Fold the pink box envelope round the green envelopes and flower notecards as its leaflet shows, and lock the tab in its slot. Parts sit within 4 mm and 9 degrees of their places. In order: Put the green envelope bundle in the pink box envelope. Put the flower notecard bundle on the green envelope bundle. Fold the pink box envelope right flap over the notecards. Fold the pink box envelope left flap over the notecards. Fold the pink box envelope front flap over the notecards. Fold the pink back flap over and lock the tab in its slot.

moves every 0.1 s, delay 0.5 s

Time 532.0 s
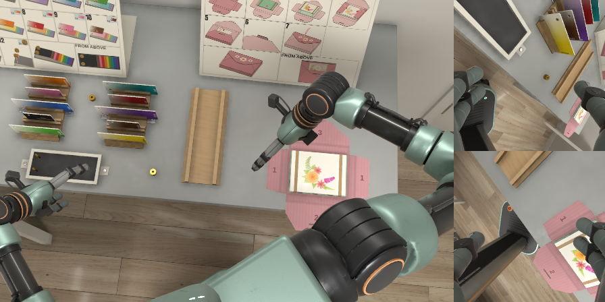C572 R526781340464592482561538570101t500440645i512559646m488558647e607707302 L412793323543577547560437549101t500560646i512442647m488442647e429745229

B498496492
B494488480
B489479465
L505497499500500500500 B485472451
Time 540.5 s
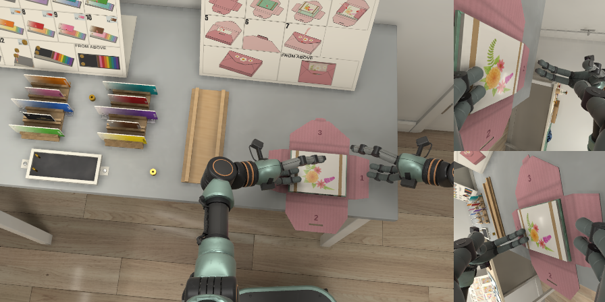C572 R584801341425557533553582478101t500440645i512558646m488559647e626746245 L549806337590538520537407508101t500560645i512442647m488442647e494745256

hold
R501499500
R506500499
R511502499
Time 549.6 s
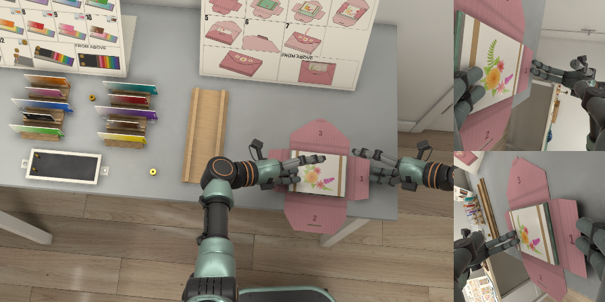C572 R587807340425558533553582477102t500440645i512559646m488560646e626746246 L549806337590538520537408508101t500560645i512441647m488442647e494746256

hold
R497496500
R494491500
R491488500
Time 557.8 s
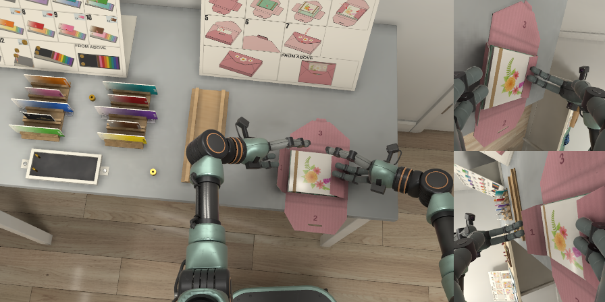C572 R567806342415536538533593486101t500440645i512559647m488559647e616748249 L538800345580558516557418511100t500560645i512441646m488445647e491745260

Lm500499500
L501500500m500499500
hold
Lm500499500
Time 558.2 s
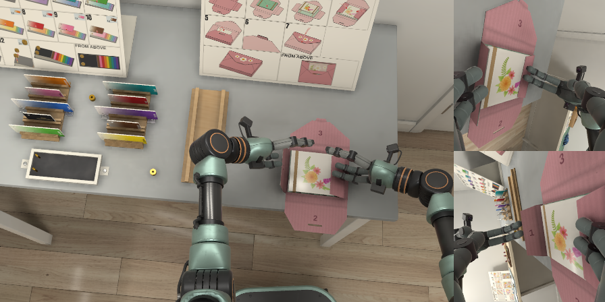C572 R567806342415536538533593486101t500440645i512559647m488559647e616748249 L539799345580557516556418511100t500560646i512441646m488445647e493745259

hold
Ri500505498
Lm500499500
L503499499m500498500
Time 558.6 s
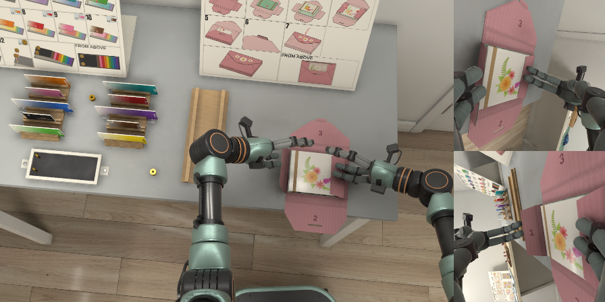C572 R567806342415536538533593486101t500440645i512559647m488559647e616748249 L539799345580557516556418511101t500560646i512441646m488443647e493745259

L507497499
Rm500505498 L511496498500500499500
L513497497501500497500
L512499497501500494500
Ri500505500m500505499 L510502496502500491500m500499499
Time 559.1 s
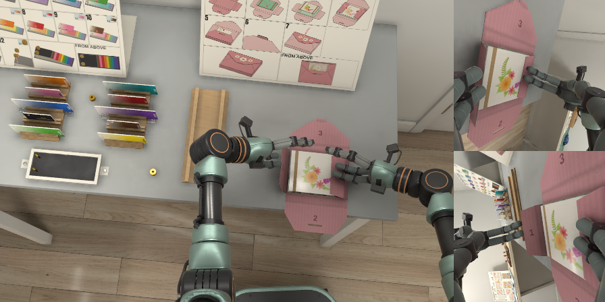C572 R567806342415536538533593486101t500440645i512559646m488559647e616748249 L539799345580558516557418511101t500560645i512441646m488442647e493745259

L508505494502500488500
L507509488503500486500
L506510484503499487500
L507509481502499491500
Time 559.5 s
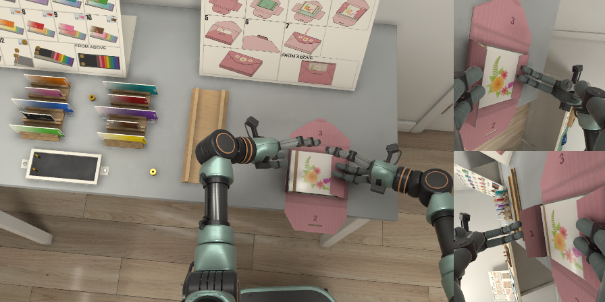C572 R567806342415536538533593486101t500440645i512558646m488558646e616748249 L544798345582555516554417510101t500560645i512441646m488441647e495745259

Rm500505500 L508507485501500495500m500500501
L508507491
L507507497
L506506499
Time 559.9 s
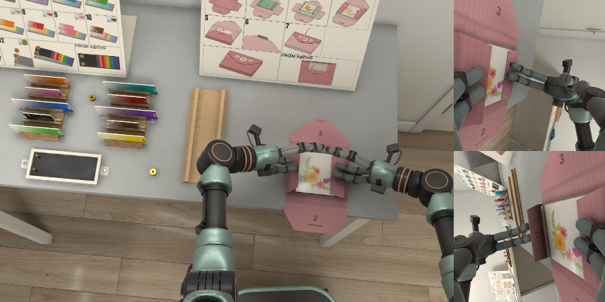C572 R567806342415536538533593486101t500440645i512558647m488559646e616748249 L547800342590541517540409508102t500560645i512441646m488441646e494745259

L504505500499500501500
L502506499
L500505499500500501500
Li500499500
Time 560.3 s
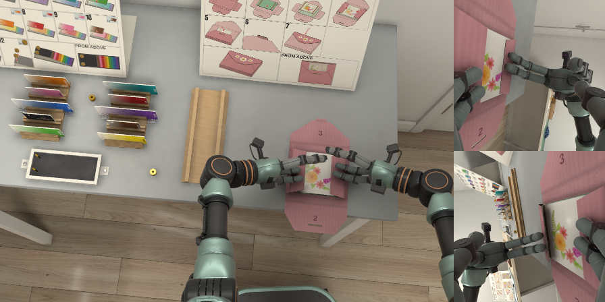C572 R567806342415536538533593486101t500440645i512559647m488559647e616748249 L550803337592535518534406507101t500560645i512441646m488442647e494746256

Li500497500m500498499
Ri500504499 Li500496500
R501500499 L500500500i500495500
R501497498m500504499 L499497500m500496499
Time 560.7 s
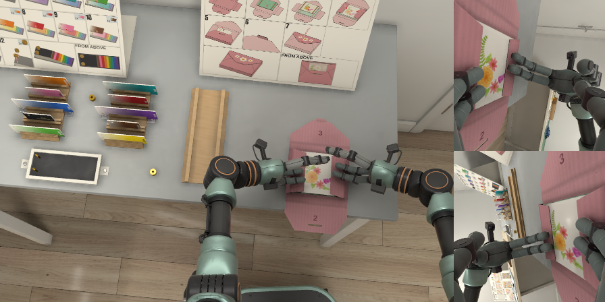C572 R567806342415536538533593486101t500440645i512559647m488559647e616748249 L551806337592536518535407507100t500560645i512444647m488442647e495745257

R505494498499500499500 L495493501500500500500i500495499m500496499
R510491498498500496500 L490491504500500503500i500495499m500496499
R515489499497500493500i500500499 L485489507499500507500
R517488499496500490500i500497500m500501500 L484489511498500511500i500501500
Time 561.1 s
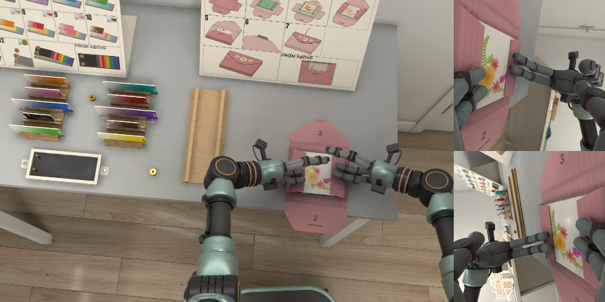C572 R567806342415536538533593486101t500440645i512559647m488559647e616748249 L551806337591537518536407507098t500560646i512444647m488444647e495745257

R519488499495500488500i500497501m500499500 L483488514497500513500m500499500
R520487499495500488500m500497500 L482487516497500513500
R517489499496500490500 L484488513498500510500m500502501
R509493499 L491493507499500506500
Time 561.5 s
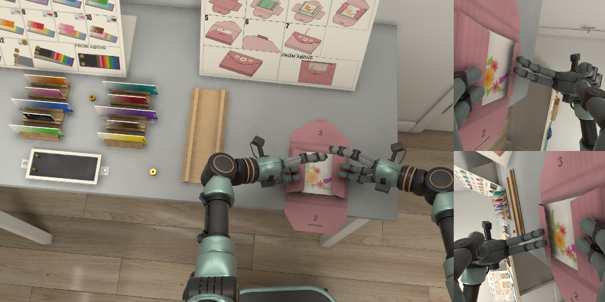C572 R570803341416540537536592484104t500440645i512562646m488561646e617748247 L549804338590539518538408508102t500560646i512440647m488441646e495746256

Rm500499501 L497498501500500502500
Lm500501500
hold
hold
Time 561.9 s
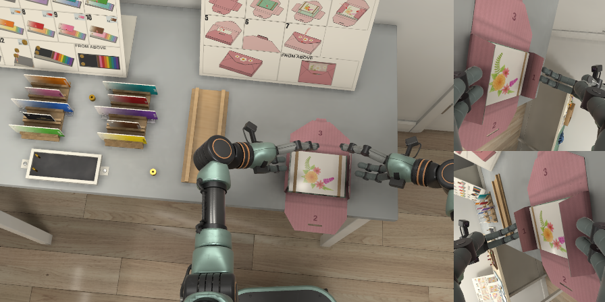C572 R578799341424555534550584478102t500440645i512559647m488560646e622748244 L541799344582555516554416511103t500560645i512441647m488439646e494745258

R500498500 L497495499501501500500t500504500i500497500m500496500
R501497499 L494491500501502500500t500512500i500488500m500487500
R503495498 L490487502503506502500t500511501i500488500
R504493498499501500500t500497500i500503500m500503500 L489486504505510503500i500490500m500490500
R505491498 L489486506507514504500t500505500
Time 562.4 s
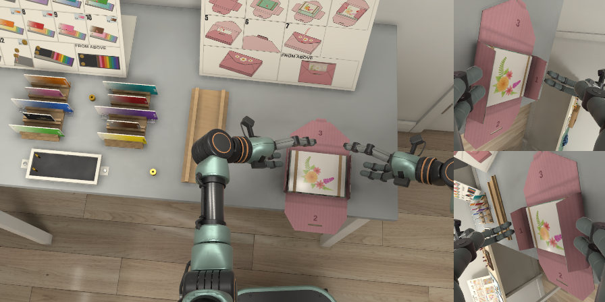C572 R579798341425557533553582477101t500440645i512559647m488559647e623747243 L540798345580557516556418511101t500560645i512441647m488442647e493745259

R505491499500499500500i500502500 L491489507508516504500m500498500
R503490499500498500500 L492489509508517505500
R500488500500497501500 L492490508508518505500
R498487500500496501500 L492490508508518505500
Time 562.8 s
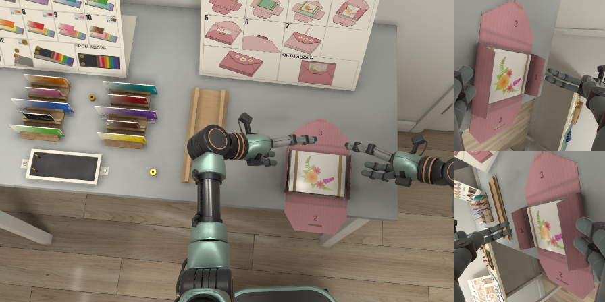C572 R580797341425557534552582477102t500440645i512559647m488559647e624747243 L537795346580558513558419506125t500571646i512429647m488429647e492745260

R498487501500496501500 L492490508509518505500
R498487500500496500500 L492490508509517506500
R498487500500495500500 L493489507509518506500
R498487500500495501500 L493490507508518505500
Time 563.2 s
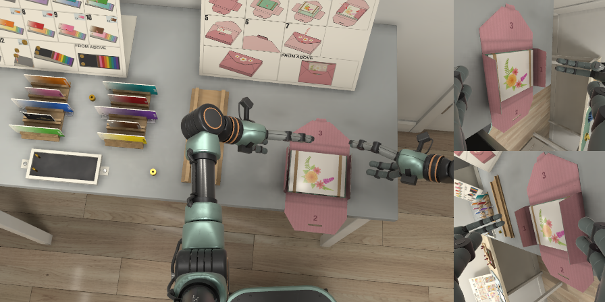C572 R582793341425557532553582477107t500437645i512561647m488561647e627747243 L534791349578563502562423484126t500575646i512426647m488426647e490741268

R498487501500496501500 L493489508508518505500
R498488500500496501500 L492490508508517505500
R497487500500496500500 L492489507508518506500
R497487500500495500500 L492490507508518506500
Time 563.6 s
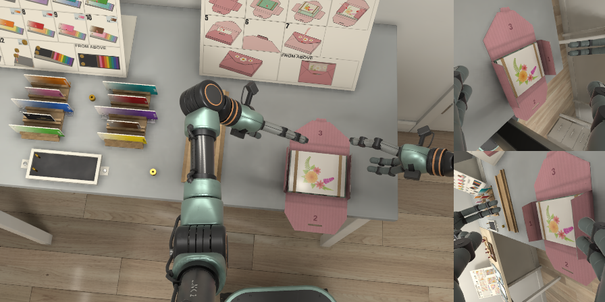C572 R581788341423557528553582480107t500437645i512561647m488561647e628746245 L530787353572569491560431459126t500575646i512426647m488426647e489736278

R497487501500496501500 L493489507509517505500
R498487501500496501500 L493489507509517505500
R498487500500496501500 L493490507508518505500
R498487500500495501500 L493489507508518505500
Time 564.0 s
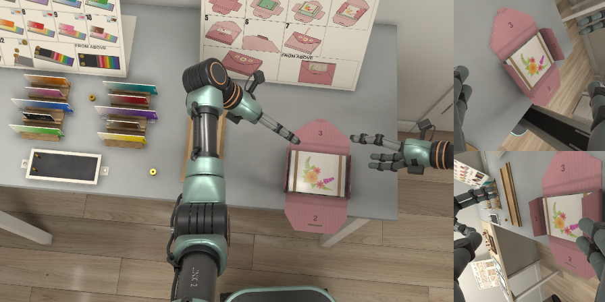C572 R580784342420556523553583483107t500437645i512561647m488561647e628746248 L527784356564575482551441437126t500575646i512426647m488426647e490729286

R498488500500495500500 L492490506508517505500
R497487501500496500500 L492490506509517506500
R497487500500496501500 L493490506509518506500
R497487500500496501500 L493489506509518505500
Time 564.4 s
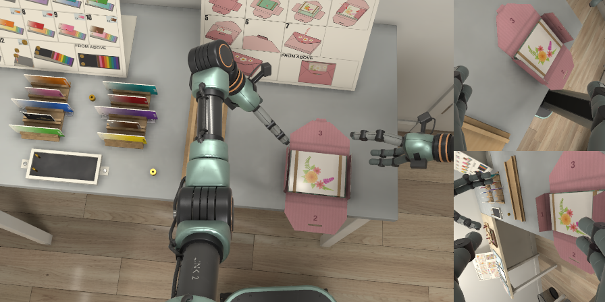C572 R579779342419555518554583486107t500437645i512561647m488561647e629745251 L524780359553582477537454420126t500575646i512426647m488426647e492723292

R498487501500496501500 L493489506508517505500
R497486500500495500500 L493489507508517505500
R497487500500495500500 L493490506508517505500
R497487500500496501500 L492491506508517505500
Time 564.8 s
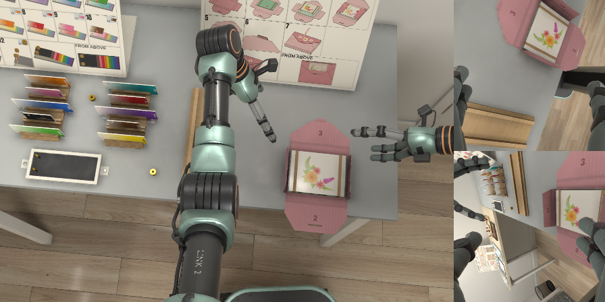C572 R579774343417555513554584490107t500437645i512561647m488561647e629744255 L521776363540588476518466408126t500575646i512426647m488426647e493718297

R498489500500497501500 L493491505508516505500
R499491500500497500500 L495492504506512504500
R499494500 L497495501504508503500
R499497499500499500500 L497496500
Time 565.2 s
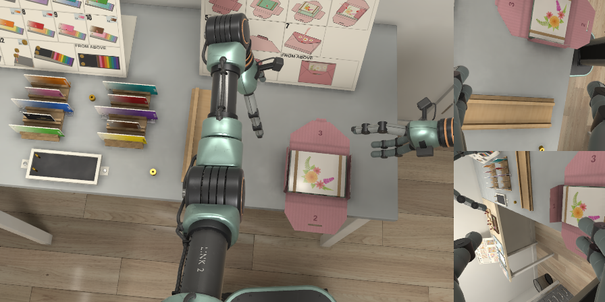C572 R578769343416554508554584493107t500437645i512561647m488561647e628744258 L518773366528593478497478403126t500575646i512426647m488426647e496714299

R499498499
L499499498500500500500
hold
hold
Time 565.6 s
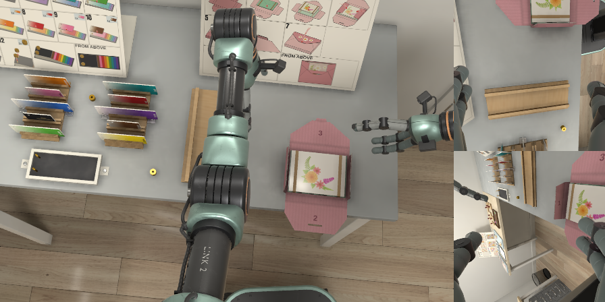C572 R577765343416554504554584496107t500437645i512561647m488561647e628743261 L515770368518597482478486403126t500575646i512426647m488426647e498714299

L499499499
B499501498
B498505491
B496511482
B493518472
B490524462
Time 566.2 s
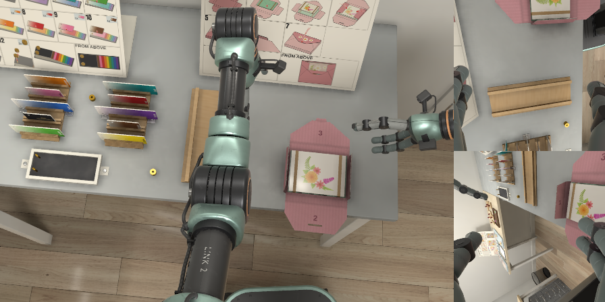C572 R577765344416554503553584496107t500437645i512561647m488561647e628743262 L515769369517597483476487404126t500575646i512426647m488426647e498714299

B489529453
B487535444
B486539437
B484544429
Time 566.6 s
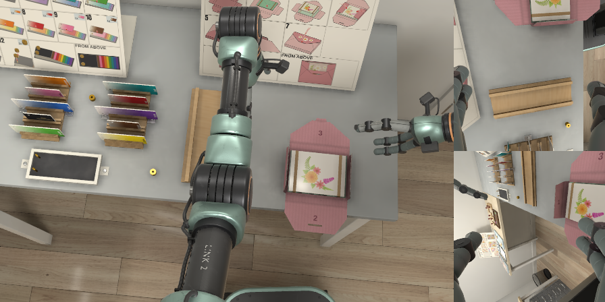C572 R579765342416553505553584494107t500437645i512561647m488561647e627743259 L517769369516597482474487404126t500575646i512426647m488426647e498714299

B484548424
B483550421
B482553416
B482553415
